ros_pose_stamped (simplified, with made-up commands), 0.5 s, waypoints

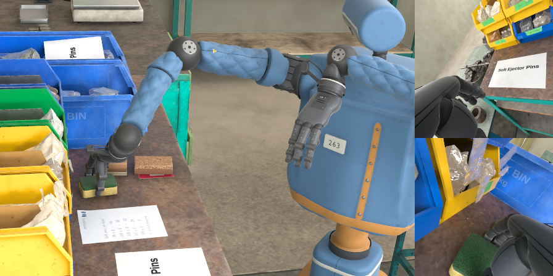R 528 -566 21, 17 -12 -98, -57 -82 1, 57, tips 17 10 124, 27 84 125, 6 84 125, -16 81 121. L 432 -14 274, 0 0 -100, -100 0 0, 96, tips 17 13 122, 29 -106 123, 6 -107 125, -18 -107 121. Camera 1766 528 980, -77 -46 -44, -54 84 6
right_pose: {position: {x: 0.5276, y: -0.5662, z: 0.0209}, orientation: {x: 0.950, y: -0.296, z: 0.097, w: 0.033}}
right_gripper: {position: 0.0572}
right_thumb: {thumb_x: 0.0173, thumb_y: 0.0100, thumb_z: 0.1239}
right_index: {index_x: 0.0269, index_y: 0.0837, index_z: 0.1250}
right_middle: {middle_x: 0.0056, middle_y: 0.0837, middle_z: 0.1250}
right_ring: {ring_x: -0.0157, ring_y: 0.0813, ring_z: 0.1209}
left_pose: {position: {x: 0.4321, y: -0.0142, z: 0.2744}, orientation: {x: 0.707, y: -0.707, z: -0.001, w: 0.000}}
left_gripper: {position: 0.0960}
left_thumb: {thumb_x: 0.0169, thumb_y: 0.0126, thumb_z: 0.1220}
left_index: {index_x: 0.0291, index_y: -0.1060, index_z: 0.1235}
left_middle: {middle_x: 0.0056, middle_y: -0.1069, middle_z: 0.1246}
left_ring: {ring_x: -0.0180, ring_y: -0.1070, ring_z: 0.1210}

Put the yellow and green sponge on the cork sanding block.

right_pose: {position: {x: 0.5070, y: -0.5617, z: 0.0565}, orientation: {x: 0.949, y: -0.298, z: 0.097, w: 0.033}}
right_gripper: {position: 0.0402}
right_thumb: {thumb_x: 0.0169, thumb_y: 0.0132, thumb_z: 0.1240}
right_index: {index_x: 0.0269, index_y: 0.0806, index_z: 0.1250}
right_middle: {middle_x: 0.0056, middle_y: 0.0819, middle_z: 0.1249}
right_ring: {ring_x: -0.0156, ring_y: 0.0764, ring_z: 0.1210}
left_pose: {position: {x: 0.4321, y: -0.0142, z: 0.2744}, orientation: {x: 0.707, y: -0.707, z: 0.000, w: 0.000}}
